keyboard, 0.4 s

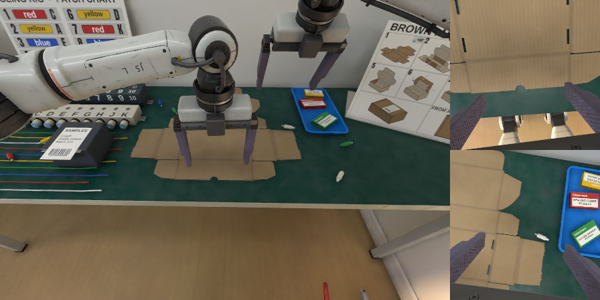R 159 261 459, 1 94 34, 100 0 -2, 128. L -18 365 291, 0 100 0, 100 0 5, 128. Base. Head -3 49. Camera 1242, 0 75 66, 100 0 0

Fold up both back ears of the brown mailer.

R> d2 f59 w24 x36 L> a43 f7 w50 i4 e1 x35
